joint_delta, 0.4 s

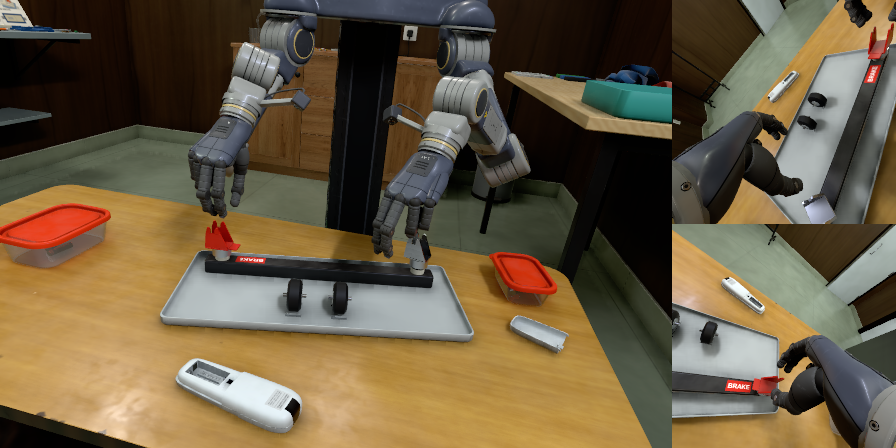R joints 42 39 -47 107 10 -101 35, 515 -275 629, 0 0 -100, 92 -40 0, 32, tips 14 23 124, 24 70 125, 7 70 125, -10 40 65, -21 39 59. L joints 10 53 -45 78 38 -78 2, 581 3 615, -1 -1 -100, -79 62 0, 71, tips 15 -4 125, 24 -90 125, 6 -90 125, -10 -40 66, -21 -39 60. Torso joints 255. Base. Camera 1195 -140 901, -91 7 -40, 4 100 8

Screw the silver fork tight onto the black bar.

R525527498477704560262501t500500500i500500500m500500499r500500501l500500500 L499502498501495497505499t500500500i500500500m499500500r500500500l500500500 B500500500
